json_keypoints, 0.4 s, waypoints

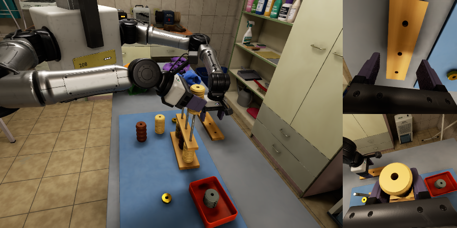R 648 -18 278, 56 66 -50, 77 -64 0, 41. L 593 234 58, 0 1 -100, -63 -78 -1, 74. Camera 878 -426 553, -50 64 -58, 76 65 5
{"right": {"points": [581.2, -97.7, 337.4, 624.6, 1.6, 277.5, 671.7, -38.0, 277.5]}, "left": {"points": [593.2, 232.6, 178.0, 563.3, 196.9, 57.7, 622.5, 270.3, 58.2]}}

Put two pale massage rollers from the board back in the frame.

{"right": {"points": [581.6, -97.5, 336.7, 628.8, -1.4, 276.6, 668.2, -34.5, 276.7]}, "left": {"points": [594.7, 233.5, 171.0, 566.5, 195.0, 51.2, 623.1, 270.5, 50.8]}}
